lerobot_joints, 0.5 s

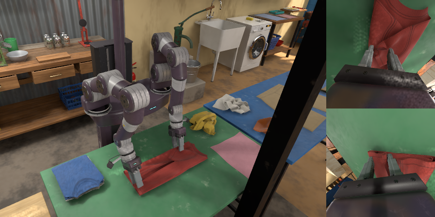R joints -5 57 18 133 0 -58 -85, 372 -161 829, 50 4 -87, -87 2 -50, 40. L joints -9 -7 93 96 -1 -20 -80, 296 149 835, 31 -6 -95, 95 1 31, 40. Torso joints 761. Base. Camera 981 -538 1709, -65 53 -55, 60 80 6
{"right_j1.pos": -5.2, "right_j2.pos": 57.2, "right_j3.pos": 17.5, "right_j4.pos": 133.0, "right_j5.pos": 0.1, "right_j6.pos": -57.7, "right_j7.pos": -84.7, "right_grip.pos": 43, "left_j1.pos": -9.3, "left_j2.pos": -7.1, "left_j3.pos": 92.8, "left_j4.pos": 96.1, "left_j5.pos": -1.3, "left_j6.pos": -20.2, "left_j7.pos": -79.6, "left_grip.pos": 43, "t1.pos": 760.9, "forward.pos": 0.0, "left.pos": 0.0, "turn_left.pos": 0.0}

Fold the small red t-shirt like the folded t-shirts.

{"right_j1.pos": -5.2, "right_j2.pos": 55.1, "right_j3.pos": 21.5, "right_j4.pos": 131.3, "right_j5.pos": 0.2, "right_j6.pos": -57.8, "right_j7.pos": -84.7, "right_grip.pos": 43, "left_j1.pos": -9.4, "left_j2.pos": -3.2, "left_j3.pos": 88.9, "left_j4.pos": 99.1, "left_j5.pos": -1.0, "left_j6.pos": -23.3, "left_j7.pos": -79.8, "left_grip.pos": 43, "t1.pos": 763.1, "forward.pos": 0.0, "left.pos": 0.0, "turn_left.pos": 0.0}
